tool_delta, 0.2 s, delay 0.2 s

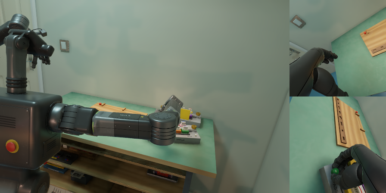R 90 541 948, 0 100 0, -71 0 71, 11, tips 15 33 124, 23 59 125, 6 58 125, -10 41 61, -21 40 55. L -531 237 1026, 0 100 0, -14 0 -99, 96, tips 15 12 123, 21 -106 124, 4 -106 125, -13 -107 122, -28 -104 102. Base. Camera 598, 3 34 94, 100 -9 0

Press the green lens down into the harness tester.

R500500501500500500489t501513496i499494498m500495498r500500500l500500499 L501499500500500500500 B500500500
